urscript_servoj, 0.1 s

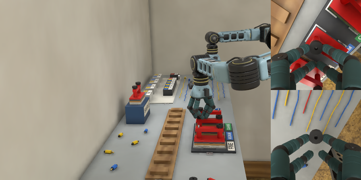R joints 112 97 -113 113 -93 90 -6, 371 -454 133, 0 0 -100, -92 -39 0, 22, tips 19 -19 131, 19 20 131, -19 13 129, -19 -13 130. L joints 79 46 -86 114 -99 89 -79, 422 145 104, 0 0 -100, -84 -55 0, 21, tips 19 19 131, 19 -18 131, -19 -8 127, -19 8 127. Torso joints 741. Base. Camera 387 1659 596, 19 -95 -24, -98 -18 -6
servoj([1.9500, 1.6860, -1.9681, 1.9647, -1.6228, 1.5650, -0.1115]) # right
rq_move(205) # right
set_thumb([0.019, -0.019, 0.131]) # right
set_index([0.019, 0.020, 0.131]) # right
set_middle([-0.019, 0.013, 0.129]) # right
set_ring([-0.019, -0.013, 0.130]) # right
servoj([1.3823, 0.8065, -1.5015, 1.9843, -1.7200, 1.5614, -1.3869]) # left
rq_move(208) # left
set_thumb([0.019, 0.019, 0.131]) # left
set_index([0.019, -0.018, 0.131]) # left
set_middle([-0.019, -0.008, 0.127]) # left
set_ring([-0.019, 0.008, 0.127]) # left
set_torso([0.741])
set_base([0.000, 0.000, 0.0000])

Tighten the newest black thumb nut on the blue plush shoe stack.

servoj([1.9498, 1.6849, -1.9683, 1.9635, -1.6226, 1.5648, -0.1116]) # right
rq_move(241) # right
set_thumb([0.019, -0.014, 0.130]) # right
set_index([0.019, 0.013, 0.129]) # right
servoj([1.3985, 0.7934, -1.5177, 1.9334, -1.7106, 1.5475, -2.0723]) # left
rq_move(242) # left
set_thumb([0.019, 0.008, 0.127]) # left
set_index([0.020, 0.000, 0.124]) # left
set_middle([-0.019, -0.003, 0.125]) # left
set_ring([-0.019, 0.004, 0.125]) # left
set_base([0.000, 0.000, -0.0001])
